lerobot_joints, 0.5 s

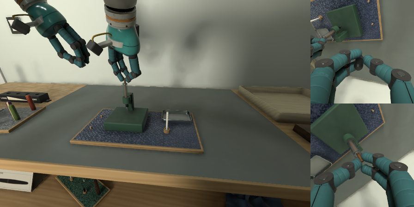R joints 94 10 -62 66 54 -78 14, 573 152 965, 46 18 -87, 41 83 39, 0, tips 0 -9 145, 12 7 147, -12 5 146. L joints 66 63 -32 77 -88 86 101, 583 297 1003, 21 -40 -89, 26 90 -35, 2, tips 0 9 145, 12 -9 146, -12 -10 147. Torso joints 473. Base. Head 8 25. Camera 199 13 1058, 90 13 -42, 14 -99 0
{"right_j1.pos": 93.6, "right_j2.pos": 10.1, "right_j3.pos": -62.0, "right_j4.pos": 66.3, "right_j5.pos": 53.8, "right_j6.pos": -78.5, "right_j7.pos": 13.6, "right_grip.pos": 0, "right_thumb_x.pos": 0.0, "right_thumb_y.pos": -8.9, "right_thumb_z.pos": 145.0, "right_index_x.pos": 11.5, "right_index_y.pos": 6.9, "right_index_z.pos": 146.7, "right_middle_x.pos": -11.5, "right_middle_y.pos": 4.6, "right_middle_z.pos": 145.5, "left_j1.pos": 65.9, "left_j2.pos": 62.6, "left_j3.pos": -31.6, "left_j4.pos": 77.1, "left_j5.pos": -88.2, "left_j6.pos": 86.4, "left_j7.pos": 100.9, "left_grip.pos": 1, "left_thumb_x.pos": 0.0, "left_thumb_y.pos": 9.5, "left_thumb_z.pos": 145.0, "left_index_x.pos": 11.5, "left_index_y.pos": -8.8, "left_index_z.pos": 146.3, "left_middle_x.pos": -11.5, "left_middle_y.pos": -10.0, "left_middle_z.pos": 146.6, "t1.pos": 473.2, "forward.pos": 0.0, "left.pos": 0.0, "turn_left.pos": 0.0, "pan.pos": 8.0, "tilt.pos": 24.9}

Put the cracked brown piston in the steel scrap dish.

{"right_j1.pos": 93.7, "right_j2.pos": 10.1, "right_j3.pos": -61.9, "right_j4.pos": 66.3, "right_j5.pos": 53.8, "right_j6.pos": -78.6, "right_j7.pos": 13.6, "right_grip.pos": 0, "right_thumb_x.pos": 0.0, "right_thumb_y.pos": 6.8, "right_thumb_z.pos": 137.0, "right_index_x.pos": 11.5, "right_index_y.pos": -7.5, "right_index_z.pos": 139.3, "right_middle_x.pos": -11.5, "right_middle_y.pos": -5.8, "right_middle_z.pos": 139.8, "left_j1.pos": 65.9, "left_j2.pos": 62.7, "left_j3.pos": -31.6, "left_j4.pos": 77.2, "left_j5.pos": -88.2, "left_j6.pos": 86.4, "left_j7.pos": 101.0, "left_grip.pos": 0, "left_thumb_x.pos": 0.0, "left_thumb_y.pos": 4.5, "left_thumb_z.pos": 143.0, "left_index_x.pos": 11.5, "left_index_y.pos": -5.1, "left_index_z.pos": 145.3, "left_middle_x.pos": -11.5, "left_middle_y.pos": -5.2, "left_middle_z.pos": 144.4, "t1.pos": 473.4, "forward.pos": 0.0, "left.pos": 0.0, "turn_left.pos": 0.0, "pan.pos": 8.0, "tilt.pos": 24.9}
